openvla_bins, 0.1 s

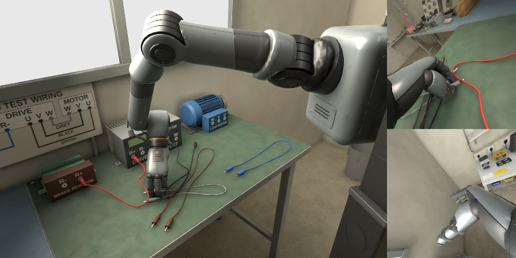R 689 -491 905, -61 5 79, 79 1 61, 96, tips 17 -13 122, 29 106 123, 6 107 125, -18 107 121. L -129 195 832, -6 88 46, -15 -47 87, 6, tips 17 -36 124, 25 -60 125, 6 -58 124, -13 -40 65. Base. Camera 566, -3 -89 -46

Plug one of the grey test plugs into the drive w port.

128 128 128 128 128 128 255 128 128 128 128 128 128 128 128 128 128 128 128 129 128 128 128 128 128 0 128 128 128 128 128 128 128 128 128 128 128 127 128 128 128
